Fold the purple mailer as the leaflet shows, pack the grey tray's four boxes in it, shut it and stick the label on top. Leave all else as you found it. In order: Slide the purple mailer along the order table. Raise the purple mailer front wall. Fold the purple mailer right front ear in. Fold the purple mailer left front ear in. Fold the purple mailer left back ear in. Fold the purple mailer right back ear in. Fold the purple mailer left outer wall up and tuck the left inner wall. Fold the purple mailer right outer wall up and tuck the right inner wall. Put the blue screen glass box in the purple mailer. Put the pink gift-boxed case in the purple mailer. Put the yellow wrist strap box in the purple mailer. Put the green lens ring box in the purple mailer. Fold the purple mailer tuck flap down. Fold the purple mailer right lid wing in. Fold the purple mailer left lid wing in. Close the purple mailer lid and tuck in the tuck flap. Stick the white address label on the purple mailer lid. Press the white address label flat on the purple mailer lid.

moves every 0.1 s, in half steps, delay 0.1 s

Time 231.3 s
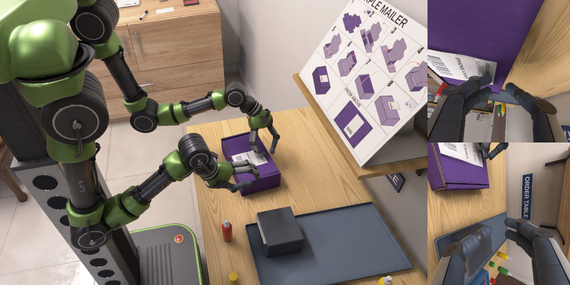C543 R512692409583550524548414514020t500481645i512518646m488518646e401684369 L530714460516580442594506534022t500520646i512481646m488481647e420685486

hold
L497504500
R500500500 L497490500
L490476497
L457474485
L420484472i500501499
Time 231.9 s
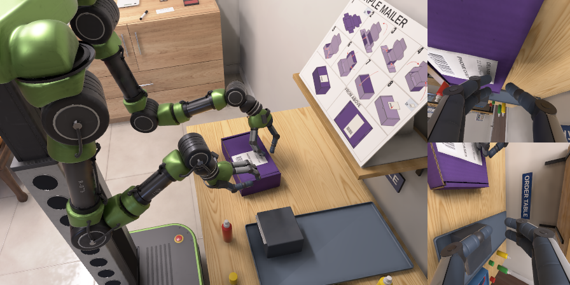C543 R512692409583550524548414514020t500481645i512518646m488518646e401684369 L529712459516580442594506534023t500520646i512479648m488481647e419686486

L424506474
L455518486
L486526495
L497526500500500500500
L500518500
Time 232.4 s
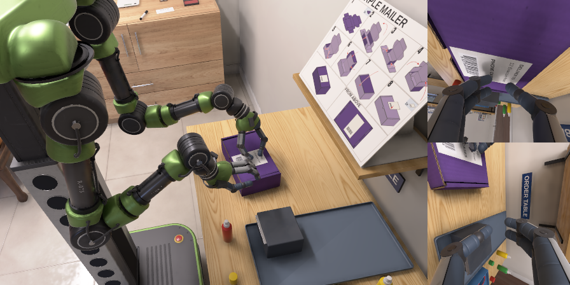C543 R512691409583550524548413514020t500481645i512518646m488518646e401684369 L519714455516580442594505534023t500520646i512480647m488481647e409687486

hold
Li500501500
hold
hold
Li500501501
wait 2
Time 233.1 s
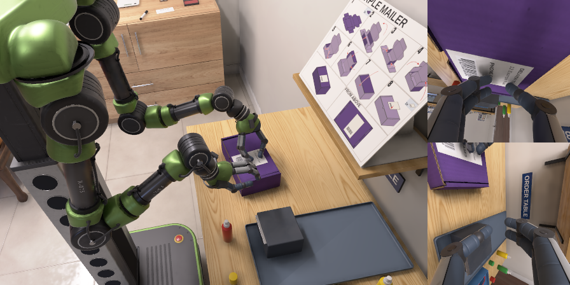C543 R512691408583550524548413514020t500481645i512518646m488518646e401684369 L519714455516580442594506534022t500520646i512480646m488481647e409687486

Li500501502
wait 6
L500492500
L494478499
L463476490
L433484483i500500499
L435502483
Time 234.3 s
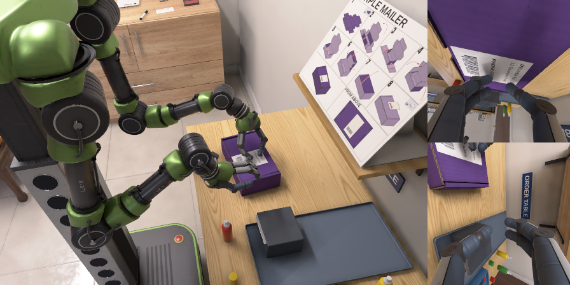C543 R512692409583550524548414514020t500481645i512518646m488518646e401684369 L516712455516580442594506534022t500520646i512481648m488481647e405687486

L460516490
L488524497
L500526500
L501518502
hold
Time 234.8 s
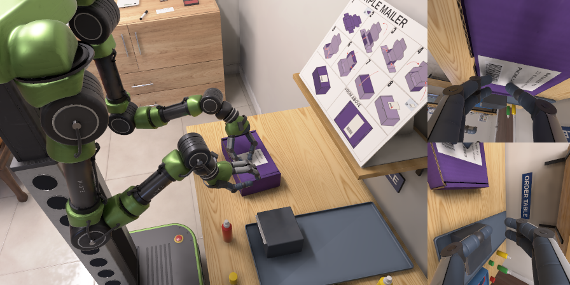C543 R512691409583550524548413514020t500481645i512518646m488518646e401684369 L509715453516580442594505534023t500520646i512480646m488481647e399687487

hold
hold
hold
Li500500501
hold
hold
Li500500502
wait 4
